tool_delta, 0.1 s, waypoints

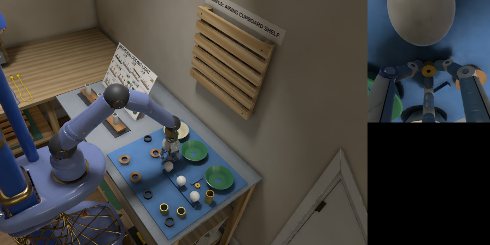R 28 1174 926, 0 100 0, -81 0 59, 23, tips 0 -19 147, 17 10 147, -17 10 147. Base. Camera 1200, 6 70 71, 100 -8 0

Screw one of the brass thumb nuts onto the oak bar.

R499502494500500500483t500512494i485491492m515492492 B500499500
